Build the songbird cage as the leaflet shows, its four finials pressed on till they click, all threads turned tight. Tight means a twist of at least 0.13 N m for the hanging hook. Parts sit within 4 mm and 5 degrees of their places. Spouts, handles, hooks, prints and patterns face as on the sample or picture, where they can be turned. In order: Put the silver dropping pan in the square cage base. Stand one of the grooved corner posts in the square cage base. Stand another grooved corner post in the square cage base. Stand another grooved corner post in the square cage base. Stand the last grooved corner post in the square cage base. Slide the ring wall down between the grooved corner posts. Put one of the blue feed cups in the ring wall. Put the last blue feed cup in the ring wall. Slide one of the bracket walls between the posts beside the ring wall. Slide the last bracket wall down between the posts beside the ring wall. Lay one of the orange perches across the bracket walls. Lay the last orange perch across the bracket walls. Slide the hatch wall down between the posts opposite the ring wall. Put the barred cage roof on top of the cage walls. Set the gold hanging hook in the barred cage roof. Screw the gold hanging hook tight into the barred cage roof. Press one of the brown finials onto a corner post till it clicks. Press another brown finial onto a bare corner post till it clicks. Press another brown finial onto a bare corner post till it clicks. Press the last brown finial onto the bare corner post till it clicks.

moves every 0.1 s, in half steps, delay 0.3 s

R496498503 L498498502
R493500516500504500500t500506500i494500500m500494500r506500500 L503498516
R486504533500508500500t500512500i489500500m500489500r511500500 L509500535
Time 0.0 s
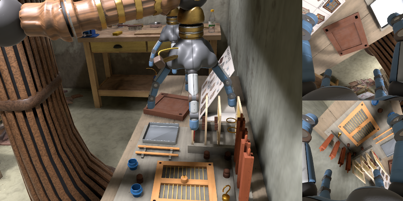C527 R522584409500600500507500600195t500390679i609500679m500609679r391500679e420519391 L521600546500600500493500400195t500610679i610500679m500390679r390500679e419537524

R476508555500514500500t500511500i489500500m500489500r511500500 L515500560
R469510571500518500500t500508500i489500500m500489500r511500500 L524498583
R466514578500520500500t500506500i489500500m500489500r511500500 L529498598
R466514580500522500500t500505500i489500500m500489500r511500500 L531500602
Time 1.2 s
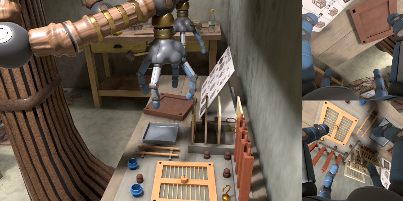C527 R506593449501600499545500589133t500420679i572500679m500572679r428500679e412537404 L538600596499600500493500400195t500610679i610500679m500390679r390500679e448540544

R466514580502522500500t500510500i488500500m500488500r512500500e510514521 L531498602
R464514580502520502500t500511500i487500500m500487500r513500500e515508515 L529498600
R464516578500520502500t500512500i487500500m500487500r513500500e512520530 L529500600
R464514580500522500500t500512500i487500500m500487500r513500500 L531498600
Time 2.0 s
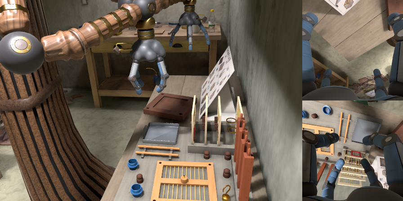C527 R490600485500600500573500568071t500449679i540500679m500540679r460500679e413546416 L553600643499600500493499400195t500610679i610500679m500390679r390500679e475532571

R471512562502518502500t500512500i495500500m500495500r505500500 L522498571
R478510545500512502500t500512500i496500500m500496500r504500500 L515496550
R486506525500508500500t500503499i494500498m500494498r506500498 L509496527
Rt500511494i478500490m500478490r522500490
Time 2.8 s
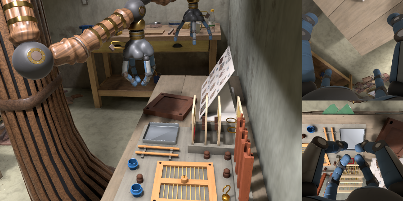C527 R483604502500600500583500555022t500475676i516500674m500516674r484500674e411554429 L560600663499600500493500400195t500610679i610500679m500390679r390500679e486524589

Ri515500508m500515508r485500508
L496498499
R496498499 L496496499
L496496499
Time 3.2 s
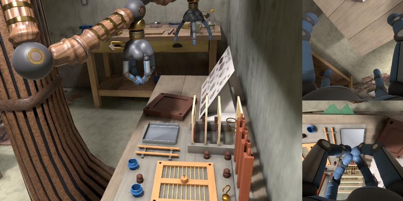C527 R483604502500600500583500555024t500476677i520500676m500520676r480500676e411554429 L560600663500600500493500400195t500610679i610500679m500390679r390500679e486524589

hold
hold
R498500500 L498500500
R498506500 L498506500
R498518500e503518504 L498516498e505512503
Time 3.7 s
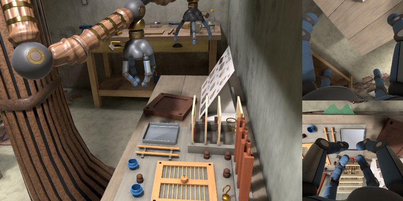C527 R483604502500600500583500555033t500473679i526500679m500526679r474500679e411554429 L559600663500600500493500400195t500610679i610500679m500390679r390500679e486525589

R498530498e503534504 L496528499e504528501
R498538498e503544504 L498538498e503538504
R498546498e503542504 L500544498e501540506
R498550500e502542502 L498548498e501540506
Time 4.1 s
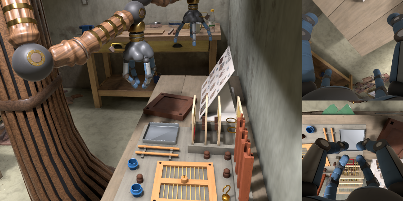C527 R483608502500600500583500555033t500473679i526500679m500526679r474500679e411557429 L559604663500600500493500400195t500610679i610500679m500390679r390500679e486528589

R498544500e502542502 L496542501e501540506
R496538499e503542504 L496538501e503538504
R496538499e503542504 L496538501e503538504
R498540498e505542503 L498538498e503538504
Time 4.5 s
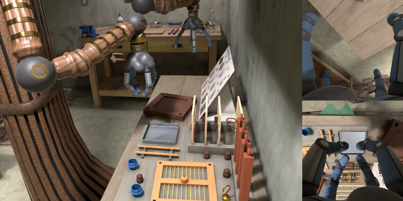C527 R483618502500600500583500555033t500473679i526500679m500526679r474500679e411566429 L560614663500600500493500400195t500610679i610500679m500390679r390500679e486537589

R498540498e505542503 L498540498e503538506
R498540500e503542504 L498540498e503538506
R498538500e505542503 L498536500e503538504
R498540500e505542503 L498538500e503540504
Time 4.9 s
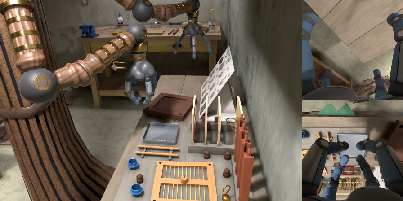C527 R483627502500600500583500555033t500473679i526500679m500526679r474500679e410575429 L559623663500600500493500400195t500610679i610500679m500390679r390500679e486546589

R498540498e503542504 L498540498e503540504
R498540498e503542504 L498540498e503538504
R498540498e503542504 L498538500e503538504
R498540500e503542504 L498538500e503538506
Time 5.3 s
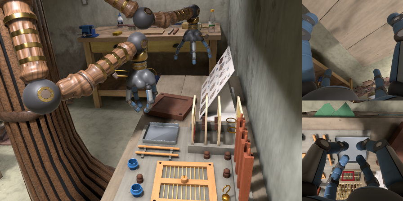C527 R483636502500600500583500555033t500473679i526500679m500526679r474500679e411585429 L559633663500600500493500400195t500610679i610500679m500390679r390500679e486555589

R498538500e503542504 L498536500e503538504
R498534498e505542503 L498532498e502538502
R498524498e505540505 L498524498e504534501
R498512500e505524505 L498512498e504518501
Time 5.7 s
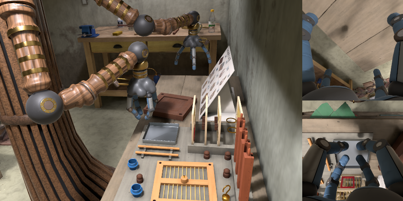C527 R483646502500600500583500555033t500473679i526500679m500526679r474500679e410594429 L560642663500600500493500400195t500610679i610500679m500390679r390500679e486564589

R498504500
hold
hold
hold
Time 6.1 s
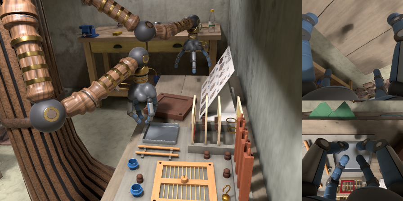C527 R483648502500600500583500555033t500473679i526500679m500526679r474500679e411599429 L560645663500600500493500400195t500610679i610500679m500390679r390500679e486569589

hold
R500520498
R501540496
R503550495
R502552498
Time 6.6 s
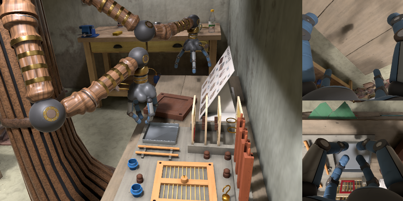C527 R483649502500600500583500555033t500473679i526500679m500526679r474500679e411599429 L560645663500600500493500400195t500610679i610500679m500390679r390500679e486569589

R498548498
R498536498
R498520500
hold
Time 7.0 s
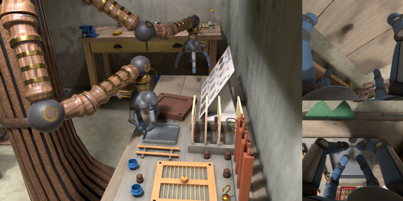C527 R484661501500600500583500555033t500473679i526500679m500526679r474500679e410598428 L560645663500600500493500400195t500610679i610500679m500390679r390500679e486569589

hold
Rt500502500i497500500m500497500r503500500
Rt500505500i495500500m500495500r505500500
Ri495500500m500495500
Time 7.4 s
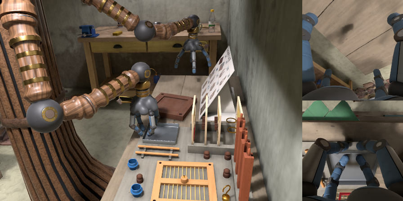C527 R484664502500600500583500555033t500473679i526500679m500526679r474500679e409598428 L559645663500600500493500400195t500610679i610500679m500390679r390500679e486569589

Rt500505500i494500500m500495500r505500500
Rt500505500i494500500m500495500r505500500
Rt500505500i494500500m500495500r505500500
Rt500505500i494500499m500495500r505500500
Rt500505500i494500499m500495500r505500500
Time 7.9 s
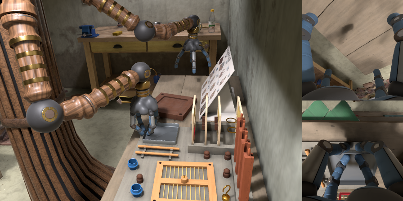C527 R484664502500600500583500555020t500480679i519500679m500520679r480500679e409598428 L559645663500600500493500400195t500610679i610500679m500390679r390500679e486569589

Rt500505500i494500500m500495500r505500500
Rt500505500i497500500m500494500r506500500
Rt500504497i494501496m500493496r507500496
Rt500512492i482501488m500482488r518500488
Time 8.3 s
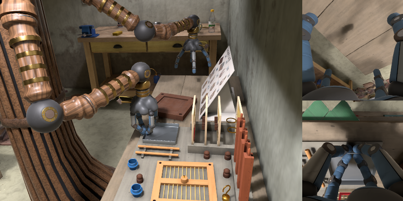C527 R484664502500600500583500555009t500486679i513499680m500515680r485500680e409598428 L559645663500600500493500400195t500610679i610500679m500390679r390500679e486569589

Rt500519486i471501479m501472479r528500479
Rt500520487i470501478m501471479r529499479
hold
hold
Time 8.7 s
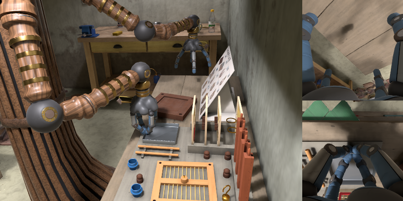C527 R484664502500600500583500555003t500488677i511499678m499511678r489500678e409599428 L560645663500600500493500400195t500610679i610500679m500390679r390500679e486569589

hold
R498498498m502473480
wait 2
R498498500
hold
R498494500r527498480
R498478500
R499460504e506504511
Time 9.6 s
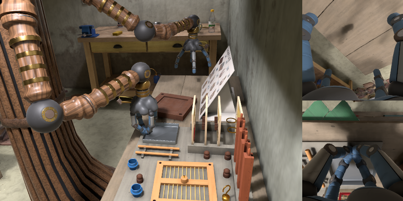C527 R484664502500600500583500555002t500489677i511499678m499511678r489500678e409598428 L560645663500600500493500400195t500610679i610500679m500390679r390500679e486569589

R505450528500502500500e515514536
R510448553498506500500
R514456575498508498500i472502479m503473480r528497480
R515468583500508498500
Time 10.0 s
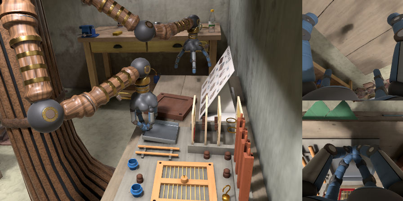C527 R485655505499600500584500554002t500489677i510499677m499511678r489501678e411600431 L559645663500600500493500400195t500610679i610500679m500390679r390500679e486569589

R512482577500508498500
R510492565500508498500e507520582
R509498557500506498500e505514572
R507500558500506498500e527502544
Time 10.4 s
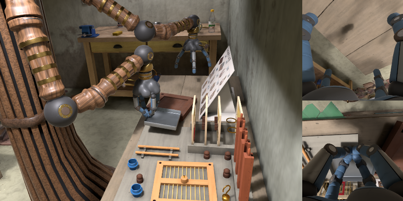C527 R488650520499600500587501550002t500489677i510499677m499511678r489500678e417605449 L560645663500600500493500400195t500610679i610500679m500390679r390500679e486569589

R511498557502506498500e553488512
R513498557502506498500i472503480r528496480e571478497 L498498498
R513496559502508498500e581470497
R515496568502508498500e592462501
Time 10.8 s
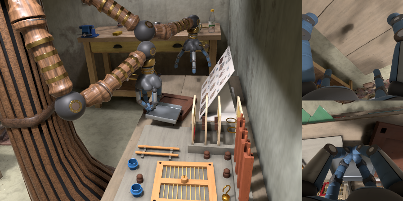C527 R490650533499600499589501545002t500489677i510499677m499511678r489500678e423605459 L559645663500600500493500400195t500610679i610500679m500390679r390500679e486569589

R516496576502508498500e601454509
R516496586502510498500e608444520
R519496592504510497500e603442538
R518496584504510499500e572458549
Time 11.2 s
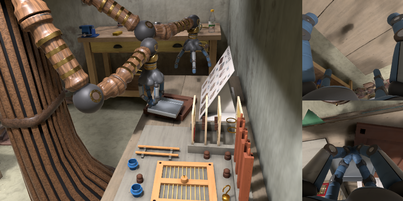C527 R493649548499600499592501540002t500489677i510499677m499511678r489500678e442598461 L559645663500600500493500400195t500610679i610500679m500390679r390500679e486569589

R510496553m504473480r528495480
R503496518
hold
R499498496502500498500
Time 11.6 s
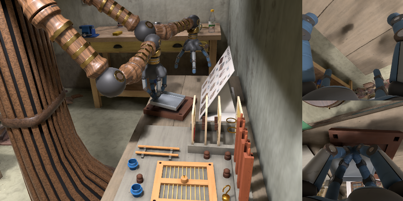C527 R497649566499600499594502534002t500489677i510499677m499511678r489500678e458589470 L560645664500600500493500400195t500610679i610500679m500390679r390500679e486569589

hold
L498498500
L493498516500498500500
L487498537500494500500
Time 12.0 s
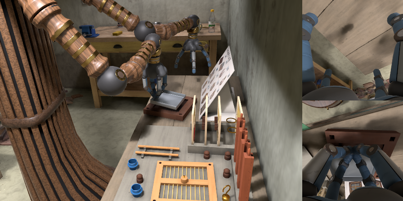C527 R497649566500600500594500534002t500489677i510499677m499511678r489500678e458589470 L559645663500600500493500400195t500610679i610500679m500390679r390500679e486569589

Ri472504480r528494480 L477496561500490500500
L472496579500486500500
R502500510500502498500 L466498592500484500500
R504502524500504498500 L465498598500484498500
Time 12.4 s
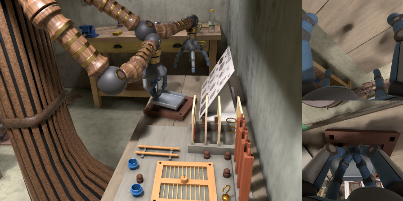C527 R497649566500600500594500534002t500489677i510499677m499511678r489500678e458589470 L556645673499600500499500400195t500610679i610500679m500390679r390500679e487569594

R506504529500504498500m505473481r528493480 L464498600502482498500
R505502528502504498500 L464496598502482500500e508476576
R503500518 L459494595502484500500e506476574
L452494592502484500500
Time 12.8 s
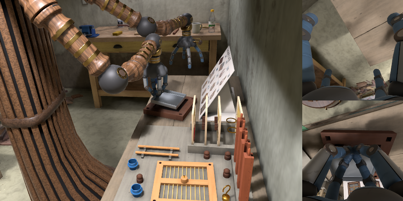C527 R498650570500600499595500532002t500489677i510499677m499511678r489500678e459588474 L550645692500600499510499401195t500610679i610500679m500390679r390500679e488566609

L443496588502484500500
L439496585502484500500
L436496583500482500500
L434496584500482500500
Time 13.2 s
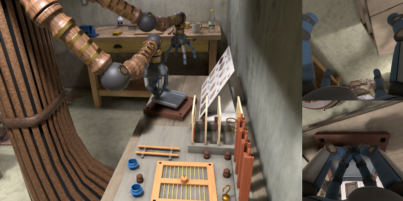C527 R499650573501600500595499531002t500489677i510499677m499511678r489500678e460588476 L540645713499600500522500403195t500610679i610500679m500390679r390500679e488562624

L434498582502484500500
L432498580502484500500
L427496577502484498500e477484563
L422494570502484498500
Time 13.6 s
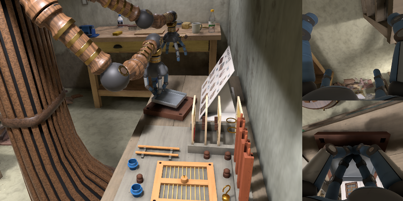C527 R499650573501600500595499531002t500489677i510499677m499511678r489500678e460588476 L525645734499600499536500407195t500610679i610500679m500390679r390500679e484561638

Ri472505480m506473481r528492480 L416496563502484500500
L411498557500484502500
L409498556500484500500
L409496556502484500500
